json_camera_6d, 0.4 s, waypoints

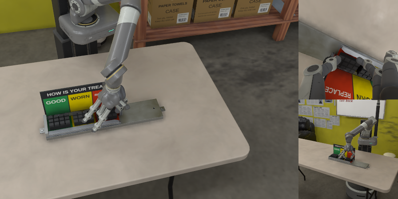R -167 60 1593, -11 62 78, -76 45 -47, 46, tips 0 -34 175, 30 114 166, 0 35 178, -30 122 159. Base. Camera 1301, 5 -68 -73
{"arm": {"position": [-0.167, 0.060, 1.593], "rotation": [0.638, 0.647, -0.417, -0.762, 0.450, -0.466], "gripper": 0.046, "thumb": [0.000, -0.034, 0.175], "index": [0.030, 0.114, 0.166], "middle": [0.000, 0.035, 0.178], "ring": [-0.030, 0.122, 0.159]}, "base": [0.000, 0.000, 0.000]}

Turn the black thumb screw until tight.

{"arm": {"position": [-0.182, 0.038, 1.613], "rotation": [0.647, 0.642, -0.412, -0.754, 0.458, -0.471], "gripper": 0.048, "thumb": [0.000, -0.037, 0.176], "index": [0.030, 0.120, 0.161], "middle": [0.000, 0.035, 0.178], "ring": [-0.030, 0.126, 0.156]}, "base": [0.000, 0.000, 0.000]}
